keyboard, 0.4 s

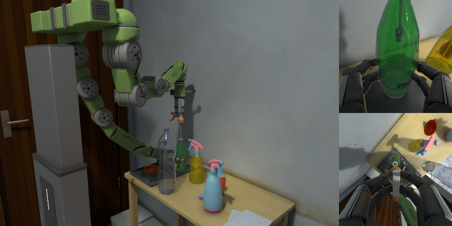R 57 330 1469, 1 100 -2, -6 -2 -100, 9, tips 19 -10 146, 18 15 146, -18 13 145, -18 -12 145. L 63 617 1469, 95 29 8, 9 0 -100, 68, tips 18 43 146, 18 -40 146, -18 -41 144, -18 44 146. Base. Camera 681, 0 22 98, 100 1 0

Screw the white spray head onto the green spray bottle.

R> f44 x9 L> x15
